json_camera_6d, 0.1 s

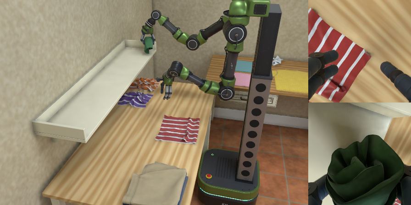R -47 -453 2300, 3 86 51, 99 -8 8, 24, tips 0 -20 146, 12 20 147, -12 23 147. L 66 -52 1960, -19 85 49, -32 -53 79, 60, tips 0 39 145, 12 -38 146, -12 -38 146. Base. Camera 1182, -2 -86 -51
{"right": {"position": [-0.047, -0.453, 2.300], "rotation": [-0.108, -0.506, 0.856, 0.994, -0.083, 0.076], "gripper": 0.024, "thumb": [0.000, -0.020, 0.146], "index": [0.012, 0.020, 0.147], "middle": [-0.012, 0.023, 0.147]}, "left": {"position": [0.066, -0.052, 1.960], "rotation": [-0.927, 0.007, -0.374, -0.321, -0.529, 0.786], "gripper": 0.060, "thumb": [0.000, 0.039, 0.145], "index": [0.012, -0.038, 0.146], "middle": [-0.012, -0.038, 0.146]}, "base": [0.000, 0.000, 0.000]}

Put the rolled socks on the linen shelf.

{"right": {"position": [-0.058, -0.448, 2.301], "rotation": [-0.108, -0.507, 0.855, 0.994, -0.079, 0.079], "gripper": 0.023, "thumb": [0.000, -0.019, 0.145], "index": [0.012, 0.019, 0.146], "middle": [-0.012, 0.023, 0.147]}, "left": {"position": [0.066, -0.052, 1.960], "rotation": [-0.928, 0.007, -0.374, -0.321, -0.529, 0.785], "gripper": 0.060, "thumb": [0.000, 0.040, 0.145], "index": [0.012, -0.038, 0.146], "middle": [-0.012, -0.038, 0.146]}, "base": [0.000, 0.000, 0.001]}
